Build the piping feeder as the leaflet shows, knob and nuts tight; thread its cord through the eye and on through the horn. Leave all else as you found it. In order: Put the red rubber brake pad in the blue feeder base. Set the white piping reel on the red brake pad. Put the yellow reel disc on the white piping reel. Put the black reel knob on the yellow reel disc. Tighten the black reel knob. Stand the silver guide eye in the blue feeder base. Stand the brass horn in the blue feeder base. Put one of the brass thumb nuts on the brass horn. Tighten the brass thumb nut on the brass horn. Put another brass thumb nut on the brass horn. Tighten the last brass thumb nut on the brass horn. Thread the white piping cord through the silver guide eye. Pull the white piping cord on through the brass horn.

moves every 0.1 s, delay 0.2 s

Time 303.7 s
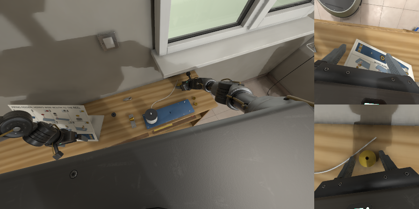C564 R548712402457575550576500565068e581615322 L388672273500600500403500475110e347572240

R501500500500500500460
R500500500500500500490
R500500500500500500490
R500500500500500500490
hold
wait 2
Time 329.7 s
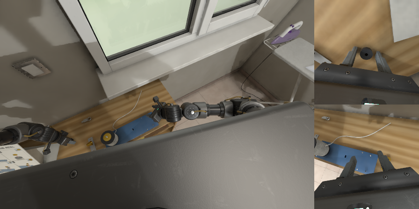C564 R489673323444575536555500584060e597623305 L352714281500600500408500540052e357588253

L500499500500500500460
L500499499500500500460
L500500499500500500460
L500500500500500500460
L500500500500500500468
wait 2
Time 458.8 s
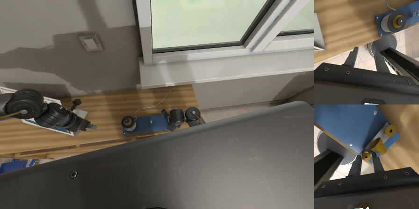C564 R527705308499600507545494589029e572644254 L412659294517598510591488460046e352561261

hold
hold
hold
hold
hold
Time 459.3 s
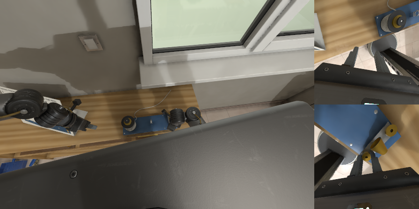C564 R527705308499600507546495589023e572644254 L412659294518598510591488460046e352561262

R500500500500522501500
R500500500500544503500
R500500500500560504500
R501500501500562504500
R501500501499563504500
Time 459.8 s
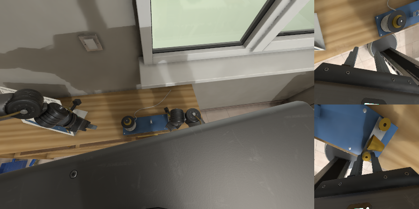C564 R527705309499600507579497561023e574644252 L412659294518598510591488460046e352561262

R501500501499563505500
R501499501500563505500
R502499501500562504500
R502500501500562504500
R502500501500562505500
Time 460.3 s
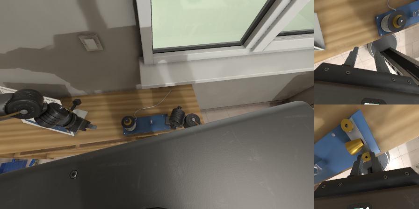C564 R527705308499600507594503467023e576643247 L412659294518598510591488460046e353561262

R502500501500562505500
R503500501500562505500
R503500500500562504500
R503500500500562504500
R503500500500562504500
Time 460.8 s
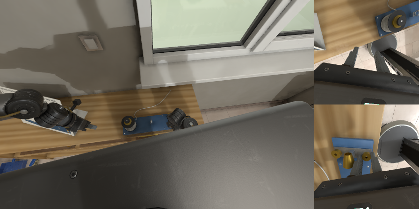C564 R527705309499600507523507403023e576643245 L412659294518598510591488460046e353561262

R503500500500562504500
R503500500499562504500
R503500499499563504500
R503500499499563504500
R502500499499562504500e495501509
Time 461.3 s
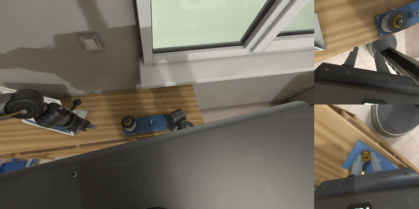C564 R527705309498600507431504428023e576643245 L412659294518598510591488460046e353561262

R502500499499561504500
R502500499499562504500
R502500499499562505500
R502500499499562505500
R502500499499562505500
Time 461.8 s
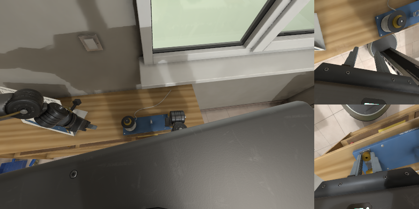C564 R527705309499600507402498519023e573644249 L412659294518598510591488460046e353561262

R502500499499562505500
R502500499500562505500e490500499
R501500499500562504500e497499496
R501501499500561504500e500499496
R501501499500561504500e499500497
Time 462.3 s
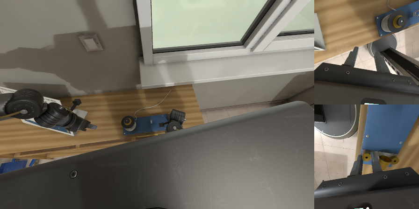C564 R527705309499600507463494593023e568644251 L412659294518598510591488460046e353561262

R501501499500562504500e500501498
R501500499500558504500e501500497
R501500500500540503500
hold
hold
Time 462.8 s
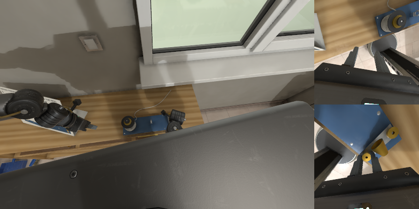C564 R527705308499600507551495586023e568644250 L412659294518598510591488460046e352561262

hold
R500500500500500500500
hold
hold
hold
R500500500500499500514
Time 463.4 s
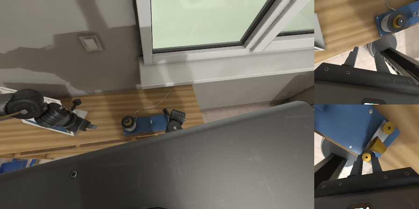C564 R527705309499600507555495583023e567644250 L412659294518598510591488460046e352561262

R500500500500499500506
hold
R500500500500500500500
hold
hold
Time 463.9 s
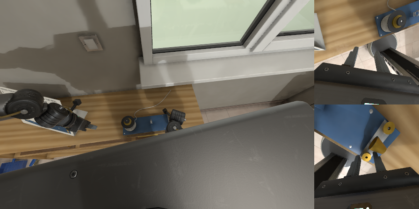C564 R527705309499600507555495584029e567644250 L412659294518598510591488460046e352561262

R500499500
R500494501500495499500
R501488501500489499500e531499521
R502488500501473498500e531498515
R502493499500457497500e520498499
R500498499500443496500e508498489
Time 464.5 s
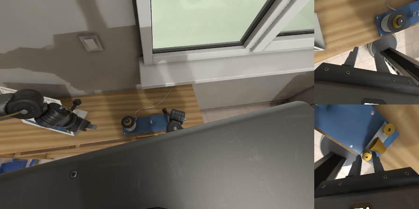C564 R527703309499600507547494588029e575644256 L412659294518598510591488460046e352561262

R500499499500437496500
R499499500501434496500
R500499500501434496500
R501500501501434496500
R501500500500434496500
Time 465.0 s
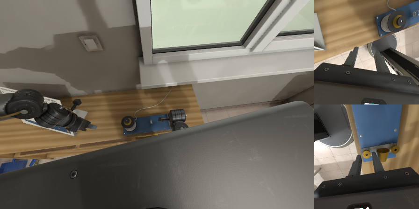C564 R527702309499600507457493590029e578643251 L412659294518598510591488460046e352561262

R500500500500434496500
R500500499501434495500
R500500499501434495500
R500500500501434496500
R500500501500434496500
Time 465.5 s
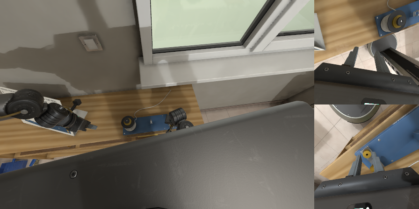C564 R527702309499600507400499505029e579643247 L412659294518598510591488460046e352561262

R500500500500434496500
R500500499501434495500
R500500499501434495500
R500500500501434495500
R500500501500434495500
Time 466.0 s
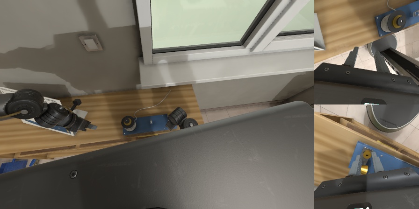C564 R527702308499600507447506415029e576643244 L412659294518598510591488460046e352561262

R500500500500434495500
R500500500500434495500
R500500500500434496500
R500500500500434496500
R500500500500434496500
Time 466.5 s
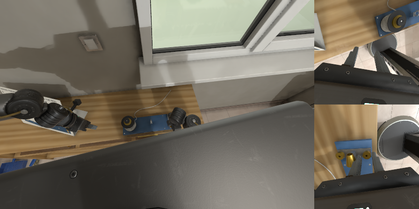C564 R527702308499600507540507409029e573643245 L412659294518598510591488460046e352561262

R500500500501434495500e493501505
R500500500501434495500
R500500500501434495500
R500500500500435496500e489500506
R500500500500436496500e493500503
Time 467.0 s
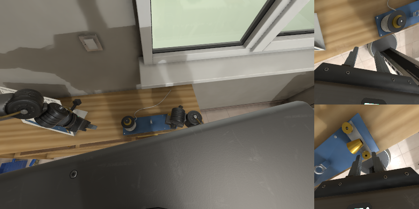C564 R527702308499600507600501491029e569644247 L412659294518598510591488460046e352561262

R500501500500440496500
R500501500501445496500e500500504
R500506501500461497500
R500512500500478498500
R501512500500491499500
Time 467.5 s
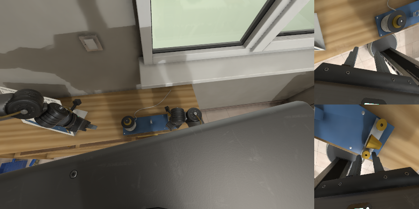C564 R527702309499600507555495583029e567644250 L412659294518598510591488460046e352561262

R502507500500497500471
hold
hold
hold
hold
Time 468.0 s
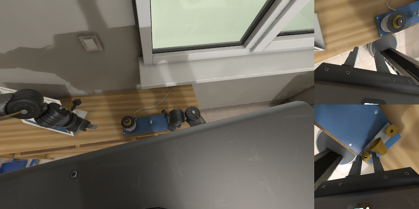C564 R527705308499600507543494590025e573644256 L412659294517598510591488460046e352561261

hold
R500499501500523502500
R500499501500545503500
R500499501500561504500
R501499501500562504500
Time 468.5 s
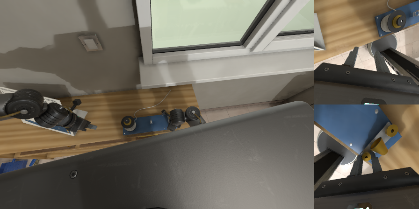C564 R527705308499600506557496582024e573644253 L412659294517598510591488460046e352561262

R501499501500562504500
R501500501500561504500
R501500501500561504500
R502500501499562505500
R502500501499562505500
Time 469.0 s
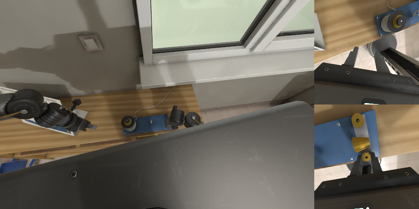C564 R527705309499600507600501498023e576643249 L412659294518598510591488460046e352561262

R502500501500562505500
R502500500500562504500
R502500500500562504500
R502500500500562505500
R502500500500562504500
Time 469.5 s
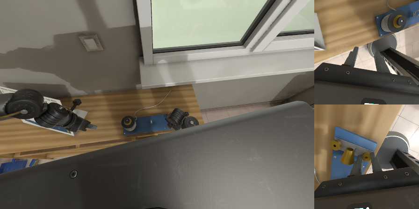C564 R527705309499600506552506415023e576643246 L412659294518598510591488460046e353561262

R502500500500562504500
R502500500500562504500
R502500500500562504500
R502500500500563504500
R502500499499562504500
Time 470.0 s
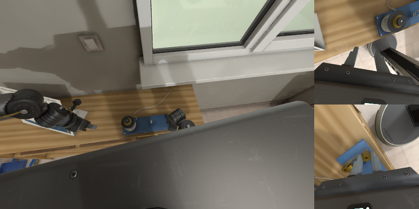C564 R527705309499600507457506410023e576643245 L412659294518598510591488460046e352561262

R502500499499562504500e491501505
R502500499499562504500
R502500499499562504500
R502500499499562505500
R502500499499562505500
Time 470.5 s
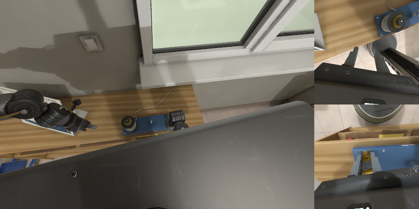C564 R527706309499600507401500488023e573643248 L412660294518598510591488460046e353561262

R502500499500562505500
R502500499500561504500e486502503
R502501499500562505500e491500500
R501501499500562505500e496501498
R501501499500562505500e497500496
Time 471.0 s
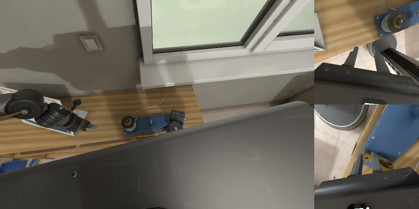C564 R527706309500600507436495576023e568644251 L412660294518598510591488460046e353561262

R501501499500560504500e497499497
R500500500500484499500e500500500
hold
hold
hold
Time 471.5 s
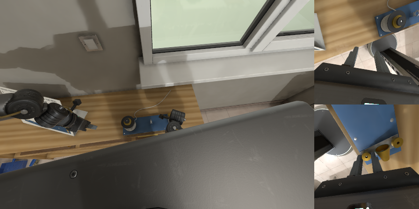C564 R527706309499600507487493599025e567644251 L412659294517598510591488460046e352561262

hold
R500500500501500500514
R500500500501500500506
hold
hold
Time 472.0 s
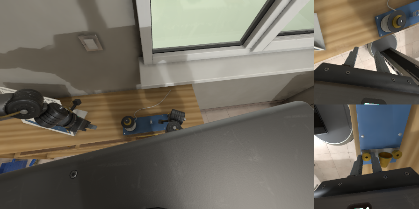C564 R527706309500600507467494594028e567644251 L412659294518598510591488460046e352561262

hold
hold
hold
hold
R499489501
R499477500500499500500e544496539
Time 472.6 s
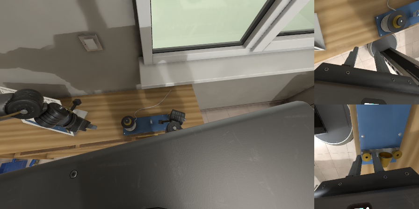C564 R527706309499600507467493594029e567644250 L412659294518598510591488460046e352561262

R503466495502493500500e565489549
R508462484503485499511e569482546
R513466471505475498500e567477538
R517474461507467497500e563473532
R520484457508462496500e558468532
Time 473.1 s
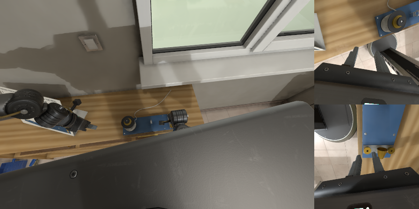C564 R528692304499599512451489587036e593638271 L412659294517598510591488460046e352561261

R523490458508462496500e551462545
R526498468506469496500
R526503479504477497500
R524507486503482497500
R524507489503483497500
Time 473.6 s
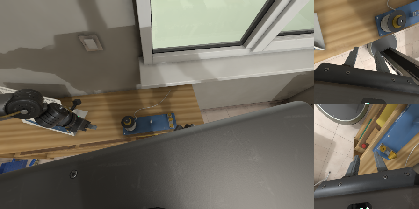C564 R539688289497597523414486549040e614622291 L412659294517598510591488460046e352561262

R534509500503483497500e502459557
R545510514503484496500e507456548
R549504525503483495500e525458521
R546494529504482495500e540462496
R535488525504484496500e541470483
